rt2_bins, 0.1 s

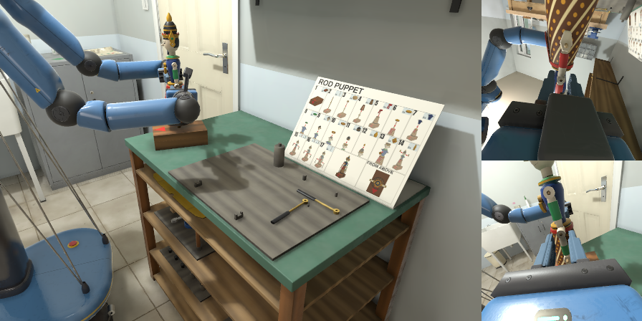R 584 -94 227, 8 100 0, 99 -8 -7, 28. L 595 72 227, -7 -100 0, 100 -7 4, 28. Base. Camera 396 -1205 520, 31 83 -45, 94 -35 0

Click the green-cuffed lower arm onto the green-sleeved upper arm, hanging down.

0 128 128 128 128 128 128 235 128 128 128 128 128 128 235 128 128 128
